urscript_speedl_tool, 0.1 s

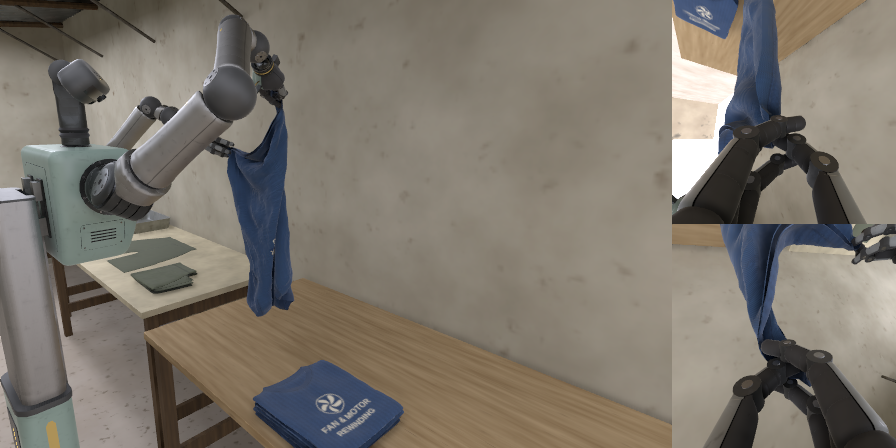R -178 -63 1338, 13 48 87, -89 -33 32, 0, tips 0 11 138, 23 -14 139, 0 21 152, -23 -14 139. L -389 111 1525, 87 48 -12, 14 -1 99, 0, tips 0 -4 143, 23 13 138, 0 -16 150, -23 14 138. Base. Camera 804, 0 24 97, 100 -1 0

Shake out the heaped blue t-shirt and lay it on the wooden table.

speedl(in_tool([0.032, -0.012, -0.025, -0.23, 0.21, -0.45]), a=5) # right
rq_move(255) # right
set_thumb([0.000, 0.000, 0.000]) # right
set_index([0.000, 0.000, 0.000]) # right
set_middle([0.000, 0.000, 0.000]) # right
set_ring([0.000, 0.000, 0.000]) # right
speedl(in_tool([-0.046, 0.015, -0.084, 0.11, 0.12, 0.09]), a=5) # left
rq_move(254) # left
set_thumb([0.000, 0.000, 0.000]) # left
set_index([0.000, 0.000, 0.000]) # left
set_middle([0.000, 0.000, 0.000]) # left
set_ring([0.000, 0.000, 0.000]) # left
set_base([0.000, 0.000, 0.00])
